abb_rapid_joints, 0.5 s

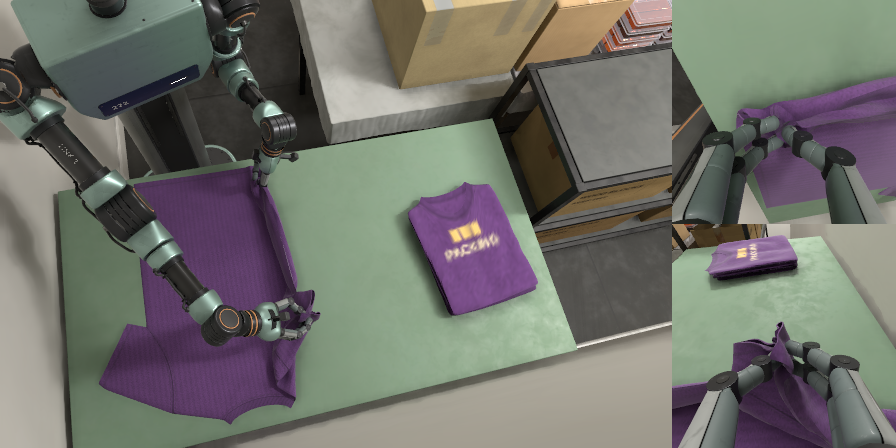R joints 52 -12 29 43 -63 14, 699 67 115, 25 75 -62, 94 -33 -2, 0, tips 0 -9 144, 12 9 145, -12 9 145. L joints -24 -2 132 16 -107 159, 280 162 42, 1 -30 -95, 90 -41 14, 0, tips 0 6 145, 12 -13 145, -12 -7 147. Torso joints 752. Base. Camera 848 -43 1364, -24 23 -94, 51 85 8
T_ROB_R: MoveAbsJ [52.3,-12.3,29.4,43.1,-62.5,14.0], vmax, fine, tool0;
T_ROB_R: g_MoveTo 0.4;
T_ROB_R: Set_thumb [0.0,-8.6,143.9];
T_ROB_R: Set_index [11.5,8.8,145.1];
T_ROB_R: Set_middle [-11.5,9.0,145.1];
T_ROB_L: MoveAbsJ [-24.0,-2.3,132.1,16.3,-107.1,158.7], vmax, fine, tool0;
T_ROB_L: g_MoveTo 0.0;
T_ROB_L: Set_thumb [0.0,6.0,145.0];
T_ROB_L: Set_index [11.5,-13.2,145.0];
T_ROB_L: Set_middle [-11.5,-7.4,147.4];
Set_torso [752.0];
Set_base [0.0,0.0,0.0];

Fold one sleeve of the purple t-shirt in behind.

T_ROB_R: MoveAbsJ [45.1,-11.5,45.9,46.5,-70.7,17.4], vmax, fine, tool0;
T_ROB_R: Set_thumb [0.0,-6.6,143.1];
T_ROB_R: Set_index [11.5,7.2,144.6];
T_ROB_R: Set_middle [-11.5,6.6,144.2];
T_ROB_L: g_MoveTo 0.3;
T_ROB_L: Set_thumb [0.0,1.0,142.6];
T_ROB_L: Set_index [11.5,-13.2,144.8];
T_ROB_L: Set_middle [-11.5,-0.9,144.8];
Set_base [0.1,0.0,0.0];
